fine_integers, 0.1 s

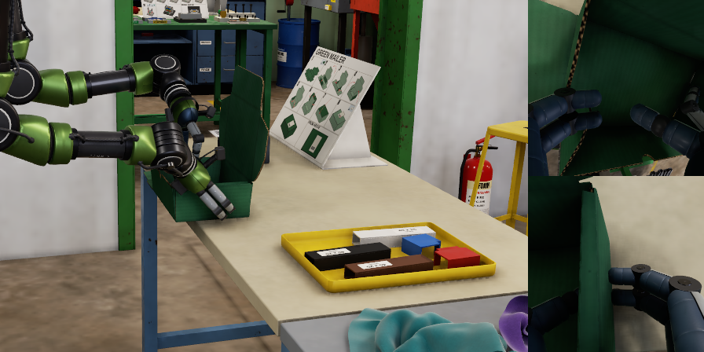R 505 -109 815, 65 -1 -76, -1 -100 0, 4, tips 0 -21 128, 12 1 131, -12 1 130. L 482 100 872, 9 -35 -93, 15 -92 36, 26, tips 0 22 129, 12 -22 130, -12 -20 130. Base. Camera -15 -1802 1384, 32 91 -26, 94 -33 3
50479,-10892,81525,29422,-156,10953,431,0,-2065,12755,1151,77,13082,-1152,74,13030,48204,9992,87186,27700,2336,904,2587,0,2210,12939,1152,-2155,13042,-1151,-2019,13027,0,0,0

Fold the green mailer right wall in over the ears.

50377,-11130,80926,28607,-661,10635,0,0,-1261,12359,1151,-404,12900,-1151,-341,12827,48233,9963,87108,27690,2344,912,2695,0,2206,12946,1152,-2170,13087,-1151,-2316,13127,3,3,1
